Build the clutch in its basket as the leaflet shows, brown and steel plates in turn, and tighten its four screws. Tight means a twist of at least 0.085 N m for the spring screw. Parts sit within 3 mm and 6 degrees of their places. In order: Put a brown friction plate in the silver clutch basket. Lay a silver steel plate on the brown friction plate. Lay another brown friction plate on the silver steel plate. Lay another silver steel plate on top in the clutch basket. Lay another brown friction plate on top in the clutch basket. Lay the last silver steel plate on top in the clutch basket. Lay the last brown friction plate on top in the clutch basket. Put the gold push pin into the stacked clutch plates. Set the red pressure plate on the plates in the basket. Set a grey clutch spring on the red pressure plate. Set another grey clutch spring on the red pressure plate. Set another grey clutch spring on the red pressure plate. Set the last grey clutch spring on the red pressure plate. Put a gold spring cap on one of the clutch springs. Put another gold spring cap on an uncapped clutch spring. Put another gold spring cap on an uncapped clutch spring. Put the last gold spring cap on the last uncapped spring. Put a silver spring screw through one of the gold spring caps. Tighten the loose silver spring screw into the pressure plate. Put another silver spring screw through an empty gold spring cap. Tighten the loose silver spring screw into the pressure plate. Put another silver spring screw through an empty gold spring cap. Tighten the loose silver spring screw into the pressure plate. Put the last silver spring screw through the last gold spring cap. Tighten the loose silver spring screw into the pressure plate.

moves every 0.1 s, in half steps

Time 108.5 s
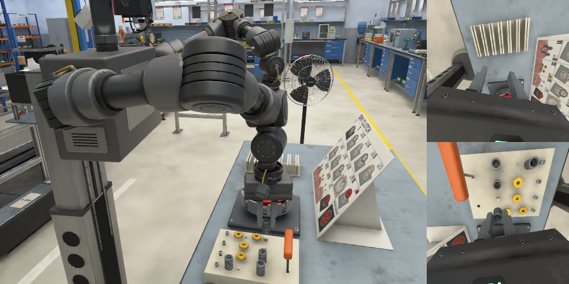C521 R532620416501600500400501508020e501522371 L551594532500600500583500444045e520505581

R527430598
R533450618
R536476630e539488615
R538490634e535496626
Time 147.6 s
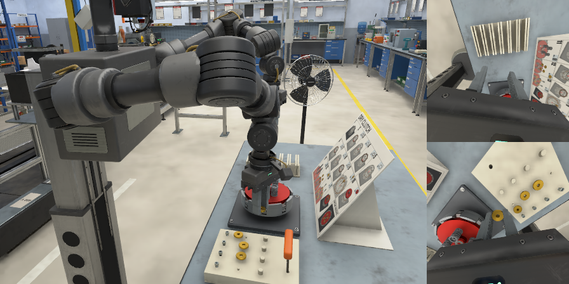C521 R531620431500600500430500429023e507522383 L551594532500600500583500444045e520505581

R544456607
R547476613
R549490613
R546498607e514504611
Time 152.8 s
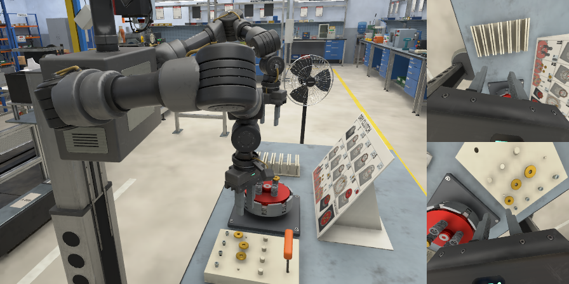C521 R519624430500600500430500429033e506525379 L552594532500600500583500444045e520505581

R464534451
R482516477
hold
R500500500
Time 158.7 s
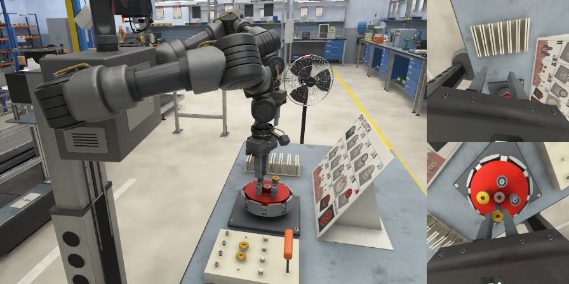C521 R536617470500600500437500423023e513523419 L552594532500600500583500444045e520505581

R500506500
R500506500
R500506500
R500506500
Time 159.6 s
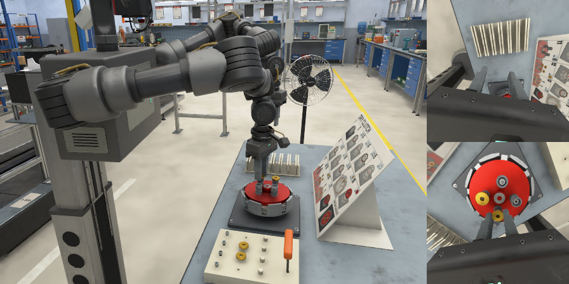C521 R536618470500600500437500423023e513524419 L552594532500600500583500444045e520505581

hold
hold
hold
hold
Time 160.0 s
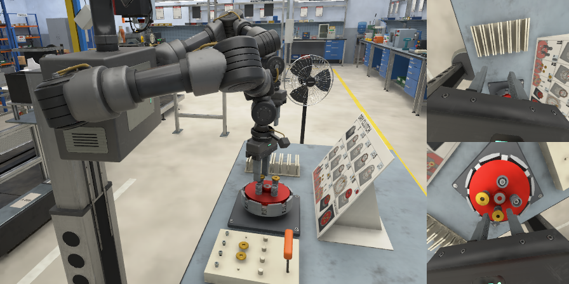C521 R536618470500600500437500423037e513524419 L552594532500600500583500444045e520505581

hold
hold
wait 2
R498486500
R498472496
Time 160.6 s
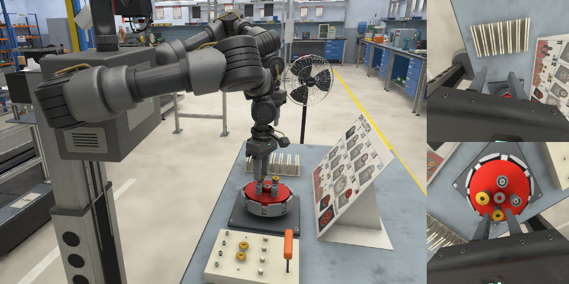C521 R536617471500600500437500423033e513524419 L552594532500600500583500444045e520505581

R495452486500502500500e493462482
R490442469500506500500e489452465
R481450439500514500500
R471470410500520500500
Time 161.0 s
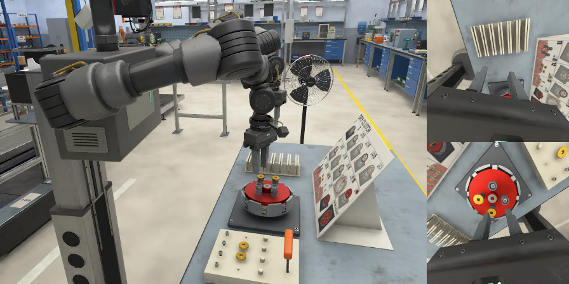C521 R534608463500600500432500427033e512516413 L552594533500600500583500444045e520505581

R465492386500524500500
R463504376500526500500
R460522373500528502500e473508380
R461538375500528502500e469522382
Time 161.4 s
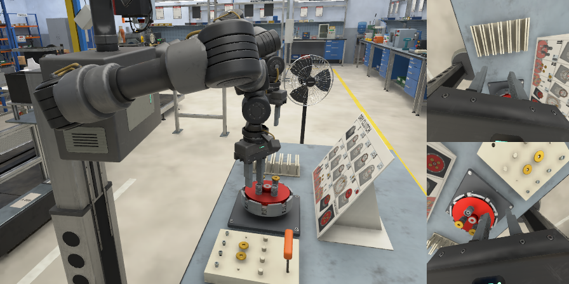C521 R526610440500600500421501439033e508516390 L552594532500600500583500444045e520505581

R461554375500528502500e465536386
R461564381500526500500
R466568392500524500500
R471562414498518500500
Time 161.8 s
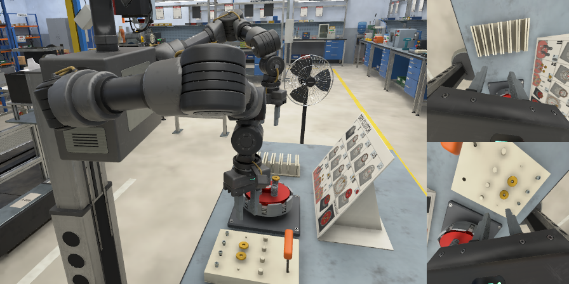C521 R519621419500600501412501453033e501524369 L552594532500600500583500444045e520505581

R482548445498512500500
R490532475
R498514494500502500500
hold
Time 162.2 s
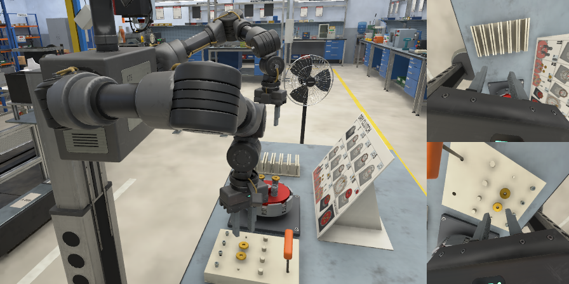C521 R518627414500600500410500457033e498529364 L552594532500600500583500444045e520505581

hold
R500500498
hold
R500500500
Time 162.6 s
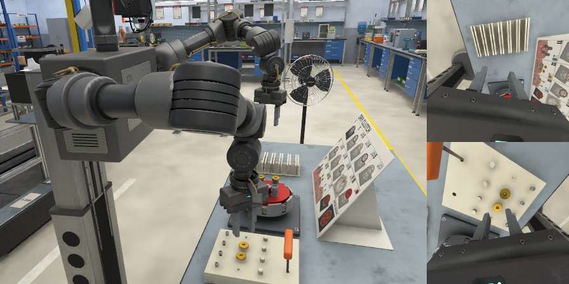C521 R518627413500600500410500457033e498530363 L552594532500600500583500444045e520505581

hold
hold
hold
R500506500
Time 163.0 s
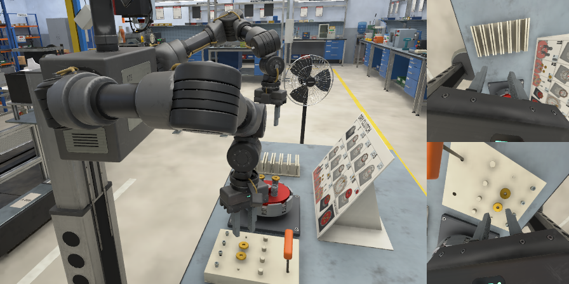C521 R518627414500600500410500457033e498530363 L552594532500600500583500444045e520505581

R500514500
R500526502
R500536502
R500542502
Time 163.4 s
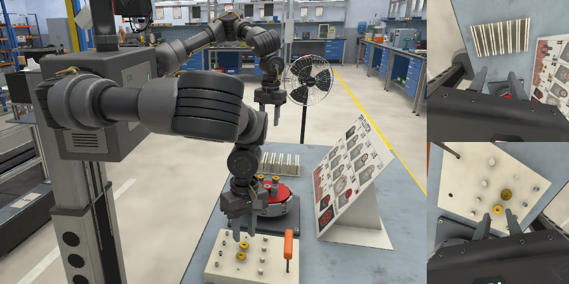C521 R518632414500600500410500457033e499533364 L552594532500600500583500444045e520505581

R500542500
R500534500e507518510
R500522500e504508506
R500510500e502502504
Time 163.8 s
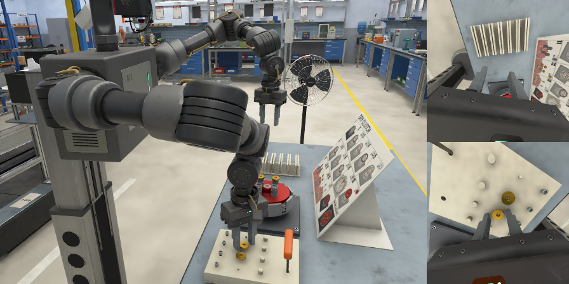C521 R518638414500600500410500457033e500537365 L552594532500600500583500444045e520505581

Re500502500
hold
R500500500
hold
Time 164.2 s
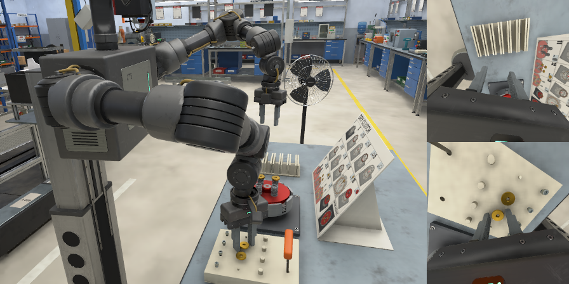C521 R518638414500600500410500457033e500537365 L552594532500600500583500444045e520505581

R500500500500500500467
hold
hold
hold
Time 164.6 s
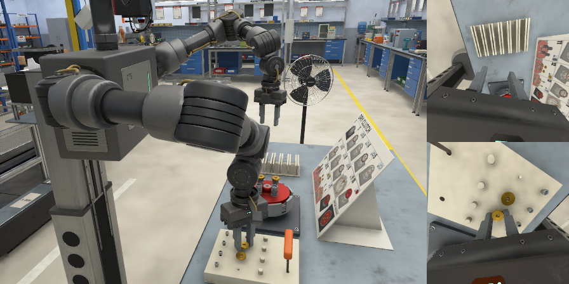C521 R518638414500600500410500457025e500537365 L552594532500600500583500444045e520505581

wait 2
R500488500
R500476502
R505454508
R507436516
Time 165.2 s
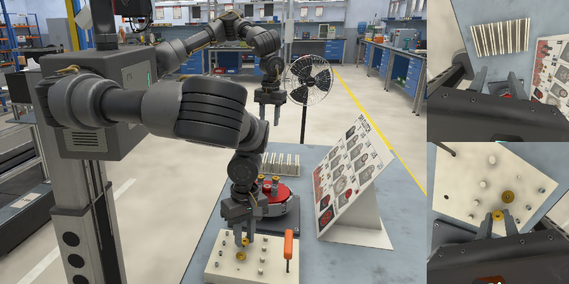C521 R518634414500600500410500457025e500534365 L552594532500600500583500444045e520505581

R518420531
R528416548
R541422569
R553436586
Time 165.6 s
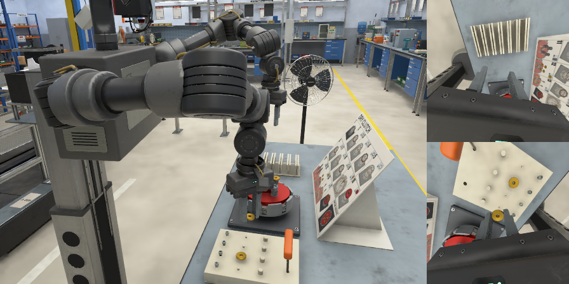C521 R523619422500600500410500457025e502524371 L551594532500600500583500444045e520505581

R562458600
R564478606e538486609
R562492604e534498612
R559496598e528502610
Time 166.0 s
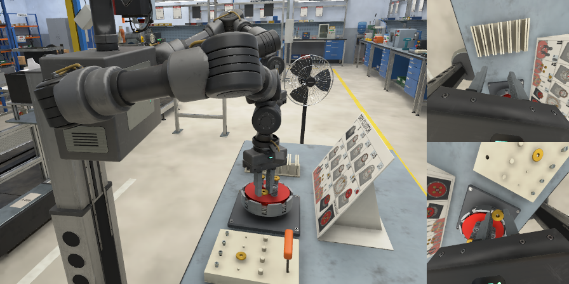C521 R535614441500600500410500457025e509521391 L552594532500600500583500444045e520505581

R550498584e521508595
R541500569e514506579
R528500546
R518500527
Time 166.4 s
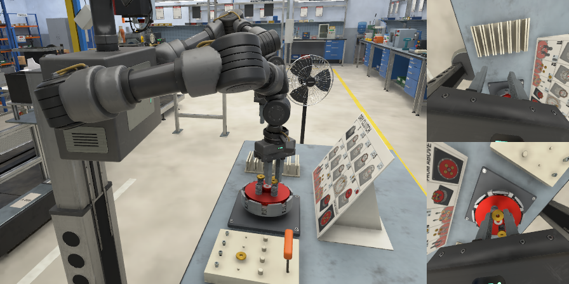C521 R543614455500600500410500457025e513522407 L552594532500600500583500444045e520505581

R509504511
R502508504
R500510500
R500508500
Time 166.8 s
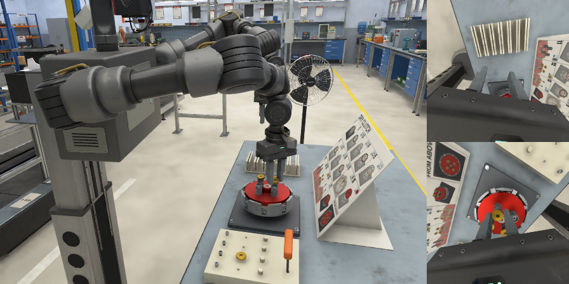C521 R544615456500600500410500457025e513523409 L552594532500600500583500444045e520505581

hold
R500502500
hold
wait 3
R498502500
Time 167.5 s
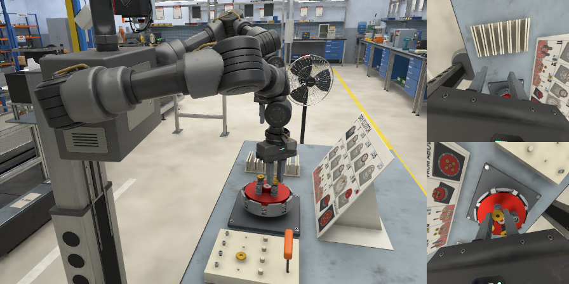C521 R544615456500600500410500457025e513524409 L552594532500600500583500444045e520505581

R498506500
R498508500
R500506500
R500506500
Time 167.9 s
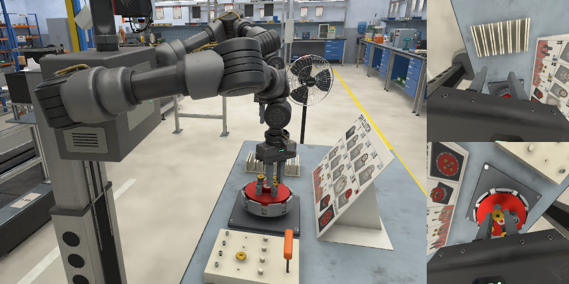C521 R544617456500600500410500457025e513524409 L552594532500600500583500444045e520505581

R500506500
R500506500
R500504500
R500506500
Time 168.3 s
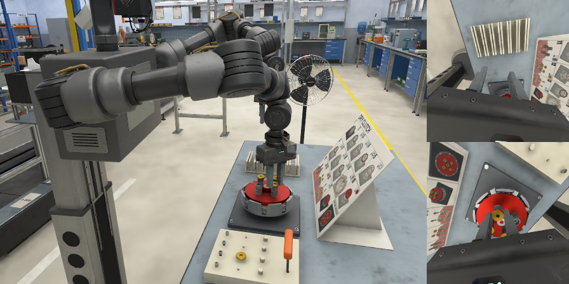C521 R544618456500600500410500457025e513525409 L552594532500600500583500444045e520505581

hold
hold
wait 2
R498500500500500500515
R498500500500500500508
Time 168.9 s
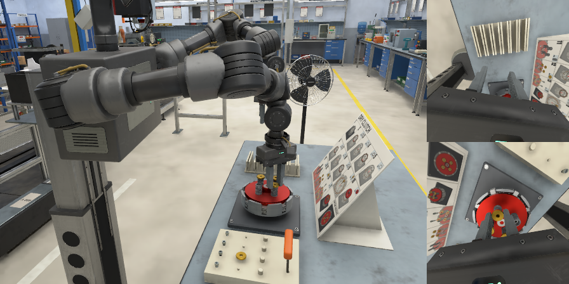C521 R544618457500600500410500457025e513526409 L552594532500600500583500444045e520505581

hold
hold
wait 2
R500486500
R500470496500500500503
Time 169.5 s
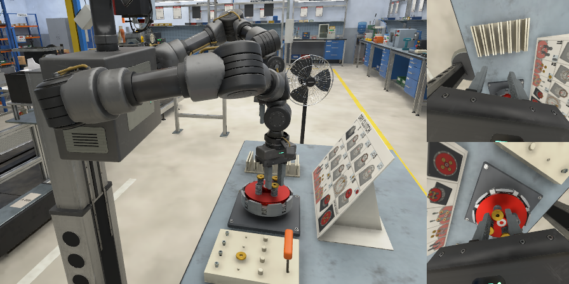C521 R544618457500600500410500457033e513525409 L552594532500600500583500444045e520505581

R493448484
R481440463
R463452433
R449476404e474474396
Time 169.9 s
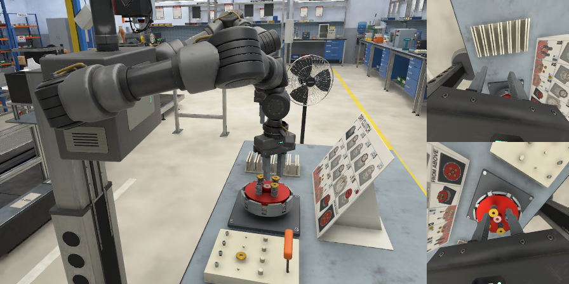C521 R541608451501600500410501457036e511518401 L552594533500600500583500444045e520505581

R437508384e469494382
R435530377e463508376
R433552377
R433564377
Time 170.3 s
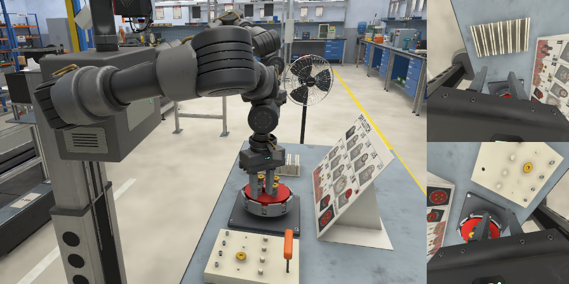C521 R529612429501600500410501457036e504519378 L552594532500600500583500444045e520505581

R433570381
R437568388
R451554411
R465536440
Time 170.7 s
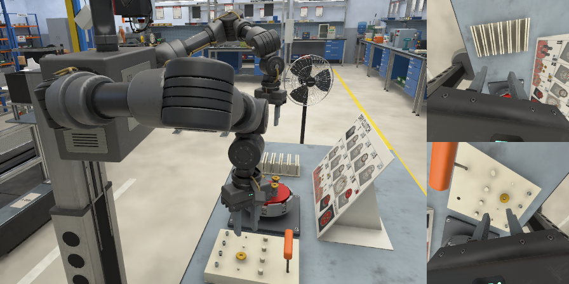C521 R517625408500600500410500457036e494528359 L552594532500600500583500444045e520505581

R484518471e484506479
hold
R500500500
hold
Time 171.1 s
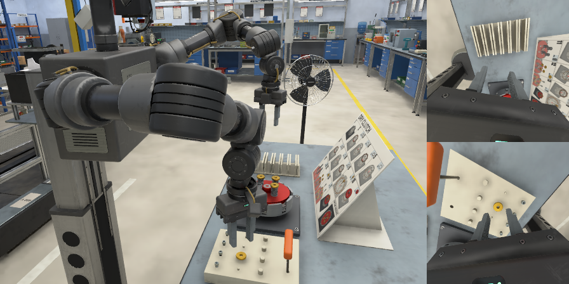C521 R515627404500600500410500457036e492529356 L552594532500600500583500444045e520505581

hold
hold
hold
R500506500
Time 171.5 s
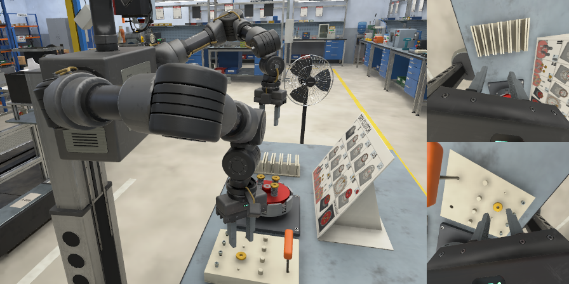C521 R515627404500600500410500457036e492529356 L552594532500600500583500444045e520505581

R500512500
R500526498
R500536498
R500542498
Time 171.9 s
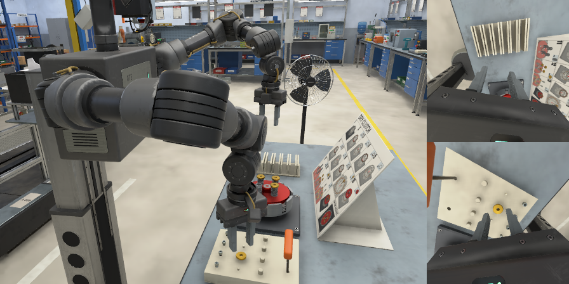C521 R515631404500600500410500457036e493532356 L552594532500600500583500444045e520505581

R500542498
R500532500
R498522500
R500510500
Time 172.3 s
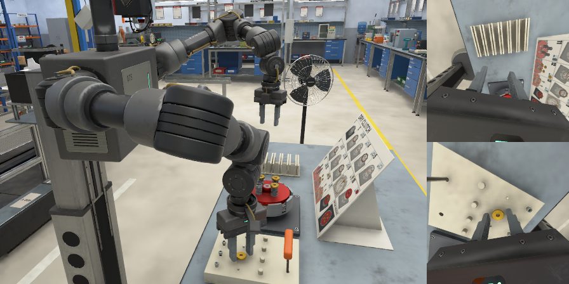C521 R515638404500600500410500457036e494537356 L552594532500600500583500444045e520505581

hold
hold
hold
R500500500500500500464
hold
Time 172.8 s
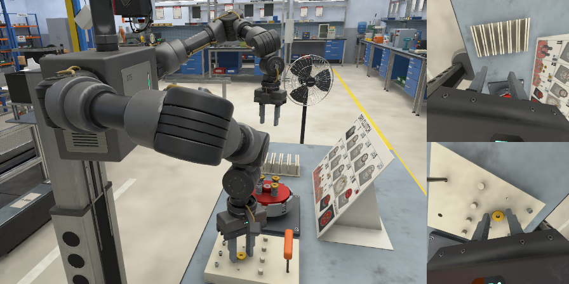C521 R515638404500600500410500457032e494538356 L552594532500600500583500444045e520505581

hold
hold
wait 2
R498488500
R500474502
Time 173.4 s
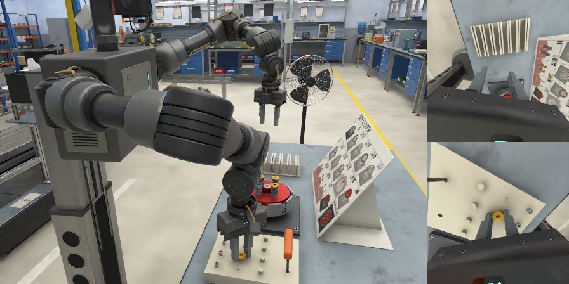C521 R515638404500600500410500457025e494537356 L552594532500600500583500444045e520505581

R503448510
R506428522
R513412545e517436535
R521410567e528434556
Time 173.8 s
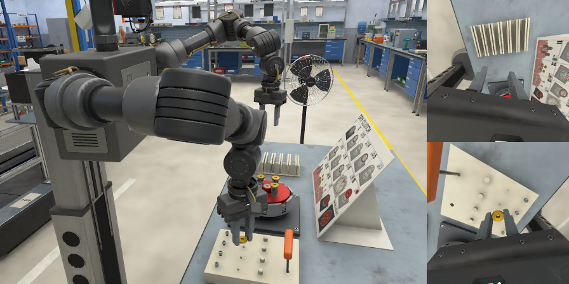C521 R517626407501600500410501457025e494529358 L552594532500600500583500444045e520505581

R529424594e542442579
R535442614e549456597
R537468626
R540486629
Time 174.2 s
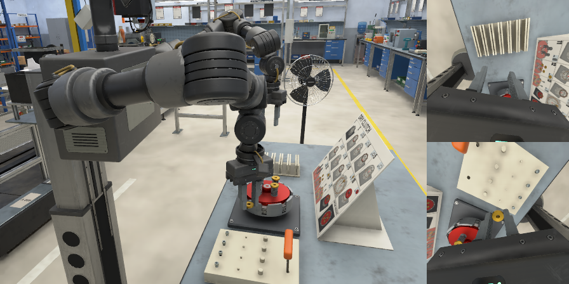C521 R523614427500600500410500457025e503520375 L552594532500600500583500444045e520505581

R540498631
R537500626
R532500610
R527500588
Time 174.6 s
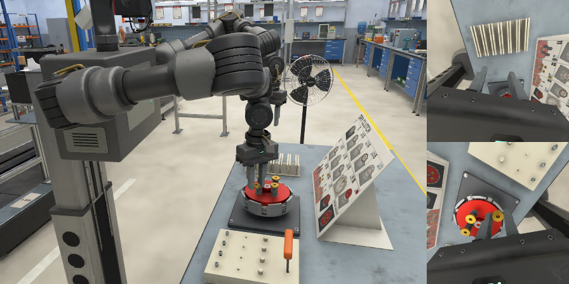C521 R530614450499600500410499457025e511522397 L552594532500600500583500444045e520505581

R519500561e509496562
R511500537e505498540
R505504516e501498518
R502508504e502508506
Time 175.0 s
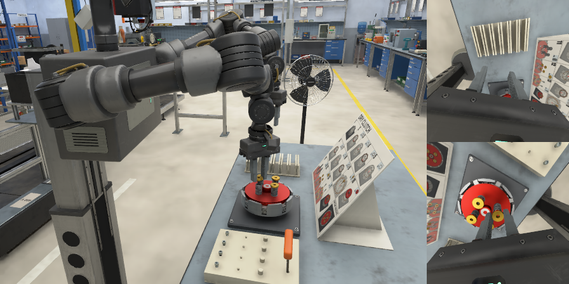C521 R533614459500600500410500457025e512522406 L552594532500600500583500444045e520505581

R500510500
R500506500
R500504500
hold
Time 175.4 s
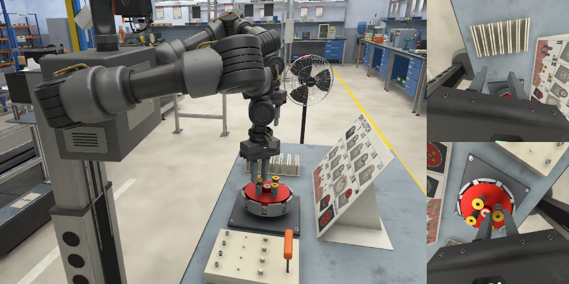C521 R533615459500600500410500457025e513523407 L552594532500600500583500444045e520505581

hold
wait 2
R500502498
R500504498
R500506498
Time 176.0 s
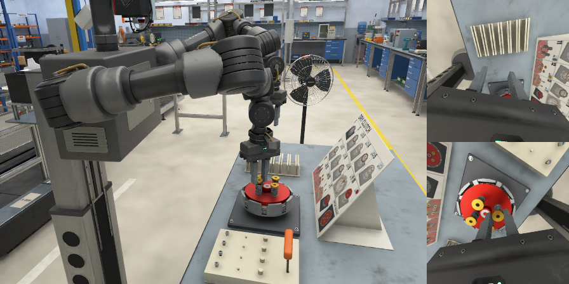C521 R533616459500600500410500457025e513523407 L552594532500600500583500444045e520505581

R500506498
R500506500
R500506500
R500506500
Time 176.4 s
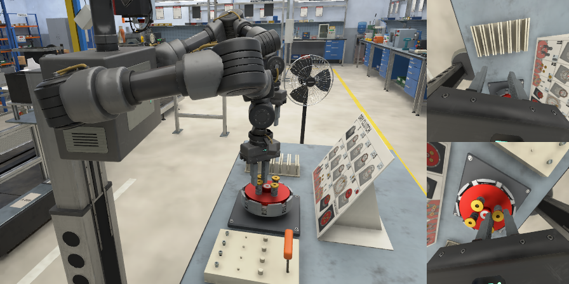C521 R533617459500600500410500457025e513524407 L552594532500600500583500444045e520505581

R500506500
R500506500
R500506500
hold
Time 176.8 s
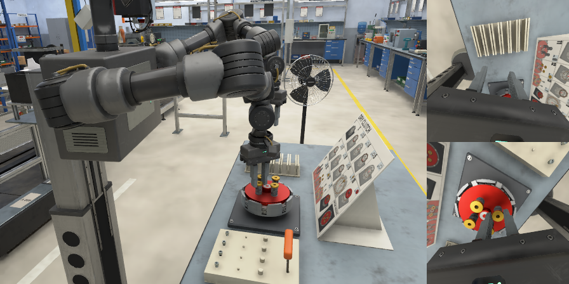C521 R533618459500600500410500457025e513525407 L552594532500600500583500444045e520505581

hold
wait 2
R498500500500500500515
R498500500500500500508
hold
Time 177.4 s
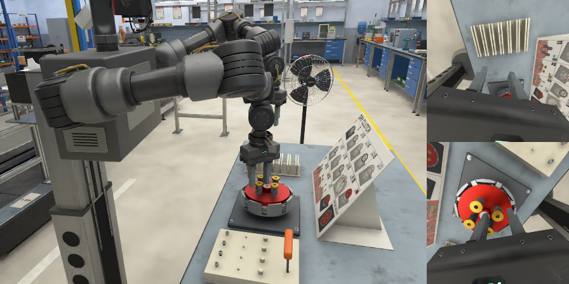C521 R533618459500600500410500457040e513525407 L552594532500600500583500444045e520505581

R500500500
hold
hold
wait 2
R500486500
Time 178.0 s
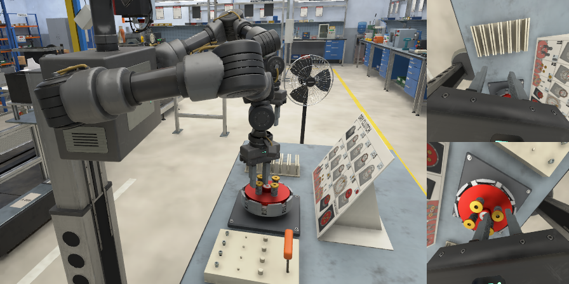C521 R533618459500600500410500457033e513525407 L552594532500600500583500444045e520505581

R498470498500498500500
R491448487500486500500
R478442472500466500489
R458464445500436500500
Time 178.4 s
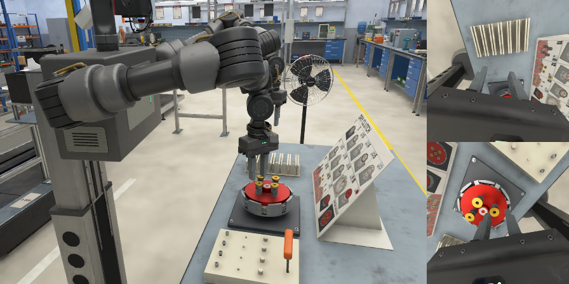C521 R531610456500600500417500445024e512519404 L552594533500600500583500444045e520505581

R442500422500408500500e478474423
R431538405500388500500
R426558401500382502500
R425570403500382502500
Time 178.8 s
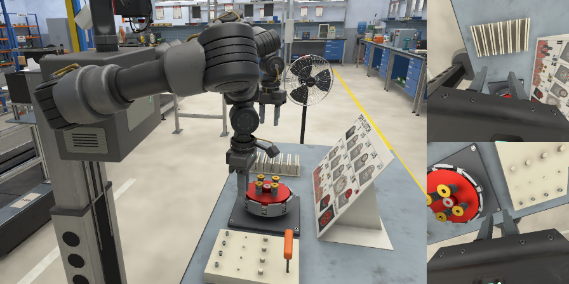C521 R518616439500600500472500404022e508518388 L552594532500600500583500444045e520505581

R429568409500388500500
R445554430500412500500e483530439
R462536451500440500500
R482518477500470500500
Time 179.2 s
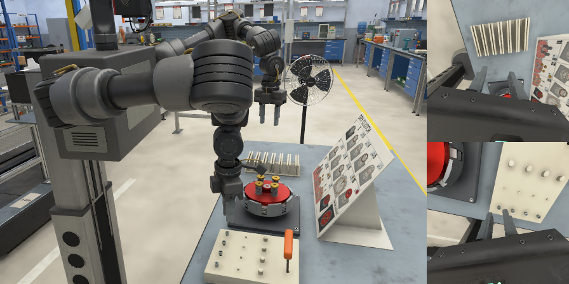C521 R508626427500600501525500403022e504524376 L551594532500600500583500444045e520505581

hold
R500500500498498500500
hold
hold
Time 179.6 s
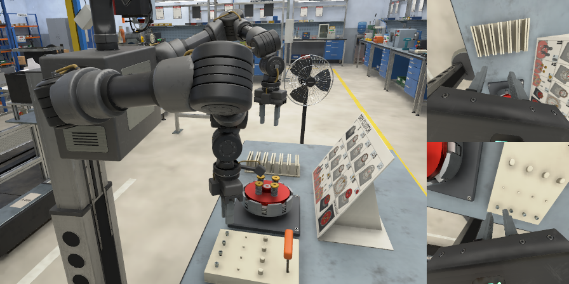C521 R508626426500600500527500404022e504524375 L552594532500600500583500444045e520505581

hold
R500506500500488500500
R500514500500474500500
R498526502500456500500
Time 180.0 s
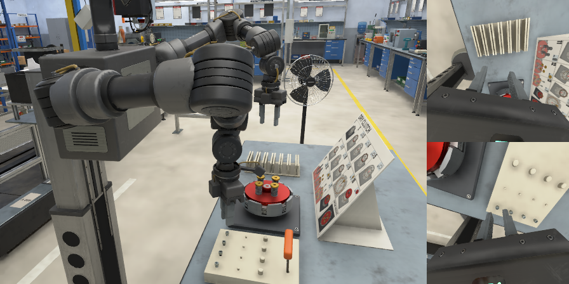C521 R508628426500600500537500407022e504525375 L552594532500600500583500444045e520505581

R498534502500448500500
R498542502500458500500
R500542500500476500500
R500534500502490500500
